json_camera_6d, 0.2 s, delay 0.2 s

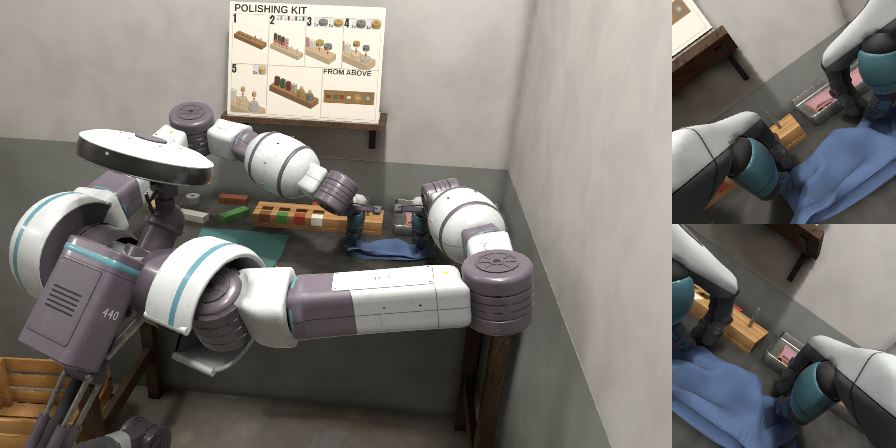R 224 39 1690, -2 78 63, 4 -63 78, 7, tips 22 44 153, 30 72 155, 6 72 154. L 49 31 1701, 2 78 63, -20 62 -76, 7, tips 21 -44 153, 30 -72 154, 6 -72 155. Base. Camera 1582, 3 -90 -43
{"right": {"position": [0.224, 0.039, 1.690], "rotation": [-0.999, -0.039, 0.014, 0.036, -0.625, 0.780], "gripper": 0.007, "thumb": [0.022, 0.044, 0.153], "index": [0.030, 0.072, 0.155], "middle": [0.006, 0.072, 0.154]}, "left": {"position": [0.049, 0.031, 1.701], "rotation": [0.979, 0.116, -0.168, -0.204, 0.621, -0.757], "gripper": 0.007, "thumb": [0.021, -0.044, 0.153], "index": [0.030, -0.072, 0.154], "middle": [0.006, -0.072, 0.155]}, "base": [0.000, 0.000, 0.000]}

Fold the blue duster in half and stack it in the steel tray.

{"right": {"position": [0.224, 0.042, 1.692], "rotation": [-0.999, -0.040, 0.015, 0.037, -0.625, 0.780], "gripper": 0.008, "thumb": [0.022, 0.044, 0.153], "index": [0.030, 0.072, 0.155], "middle": [0.006, 0.073, 0.155]}, "left": {"position": [0.049, 0.033, 1.702], "rotation": [0.979, 0.117, -0.168, -0.204, 0.620, -0.758], "gripper": 0.008, "thumb": [0.022, -0.044, 0.153], "index": [0.030, -0.072, 0.154], "middle": [0.006, -0.072, 0.155]}, "base": [0.000, 0.000, 0.000]}
